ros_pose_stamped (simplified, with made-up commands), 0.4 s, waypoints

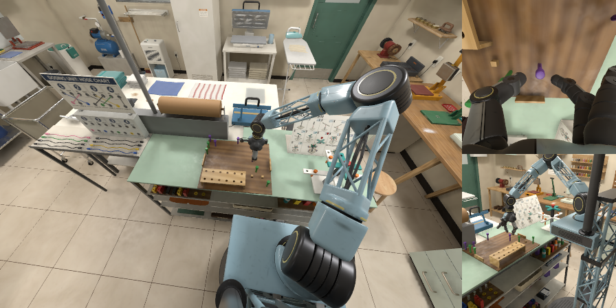R 643 165 1002, 1 0 -100, 100 6 1, 46, tips 0 -36 176, 30 121 160, 0 33 178, -30 125 157. Base. Camera 12 215 1848, 58 10 -81, 16 -99 0
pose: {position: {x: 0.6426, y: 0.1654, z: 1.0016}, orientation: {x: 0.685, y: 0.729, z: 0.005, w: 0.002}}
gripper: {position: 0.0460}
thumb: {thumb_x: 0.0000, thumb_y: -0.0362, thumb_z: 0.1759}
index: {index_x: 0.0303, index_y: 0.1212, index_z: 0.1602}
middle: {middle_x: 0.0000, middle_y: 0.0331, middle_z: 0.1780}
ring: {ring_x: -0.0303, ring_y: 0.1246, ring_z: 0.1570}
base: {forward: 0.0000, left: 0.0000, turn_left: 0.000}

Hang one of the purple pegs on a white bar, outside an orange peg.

pose: {position: {x: 0.6470, y: 0.1638, z: 0.9791}, orientation: {x: 0.682, y: 0.732, z: 0.008, w: 0.005}}
gripper: {position: 0.0240}
thumb: {thumb_x: 0.0000, thumb_y: -0.0275, thumb_z: 0.1759}
index: {index_x: 0.0303, index_y: 0.1245, index_z: 0.1572}
middle: {middle_x: 0.0000, middle_y: 0.0251, middle_z: 0.1781}
ring: {ring_x: -0.0303, ring_y: 0.1243, ring_z: 0.1573}
base: {forward: 0.0000, left: 0.0000, turn_left: -0.001}
